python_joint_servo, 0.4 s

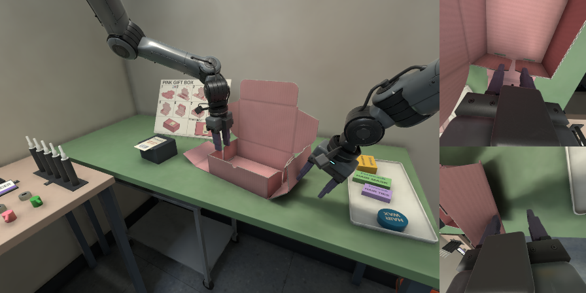R joints -4 56 -52 100 -30 -18 105, 235 -235 70, 10 41 -91, -22 -88 -42, 59. L joints 38 27 -84 87 -59 -45 30, 338 101 84, 6 -1 -100, -97 24 -6, 36. Torso joints 689. Base. Camera -307 -278 445, 77 47 -44, 49 -87 -7
right.servo_j([-0.073, 0.981, -0.902, 1.752, -0.524, -0.315, 1.825])
right.gripper.move(0.059)
left.servo_j([0.659, 0.474, -1.470, 1.523, -1.029, -0.789, 0.521])
left.gripper.move(0.036)
torso.move(0.689)
base.move(0.000, 0.000, 0.000)

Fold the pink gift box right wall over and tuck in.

right.servo_j([-0.016, 0.924, -0.891, 1.822, -0.609, -0.429, 1.908])
right.gripper.move(0.060)
left.servo_j([0.649, 0.469, -1.484, 1.497, -1.002, -0.778, 0.495])
left.gripper.move(0.040)
torso.move(0.688)
